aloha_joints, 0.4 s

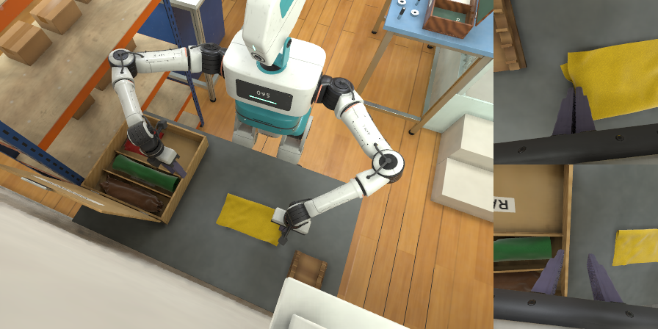R joints 110 57 -104 103 -69 81 -129, 454 -231 963, 0 24 -97, 12 96 24, 43. L joints 100 43 -116 95 -80 66 46, 486 212 823, 0 -11 -99, -2 -99 11, 2. Torso joints 324. Base. Camera 752 183 1983, -37 -16 -91, -35 94 -2
[1.738, 0.753, -2.025, 1.653, -1.391, 1.148, 0.804, 0.02, 1.914, 0.993, -1.809, 1.793, -1.206, 1.407, -2.256, 0.34, 0.324, 0.000, 0.000, 0.000]

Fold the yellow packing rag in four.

[1.759, 0.763, -2.014, 1.661, -1.378, 1.176, 0.802, 0.00, 1.914, 0.992, -1.809, 1.793, -1.206, 1.407, -2.256, 0.34, 0.324, 0.000, 0.000, 0.000]
